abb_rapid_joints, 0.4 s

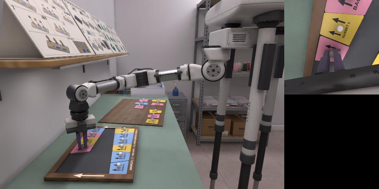R joints 18 81 -88 74 81 -89 116, 821 199 31, 0 0 -100, -87 -49 0, 12. Torso joints 642. Base. Camera 554 872 410, 3 -97 -23, -100 -3 -1
MoveAbsJ [18.3,80.7,-88.2,73.9,80.6,-89.0,116.4], vmax, fine, tool0;
g_MoveTo 11.7;
Set_torso [642.3];
Set_base [0.0,0.0,0.0];

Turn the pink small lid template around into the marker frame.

MoveAbsJ [18.5,80.6,-88.2,73.4,80.5,-89.0,115.8], vmax, fine, tool0;
g_MoveTo 0.0;
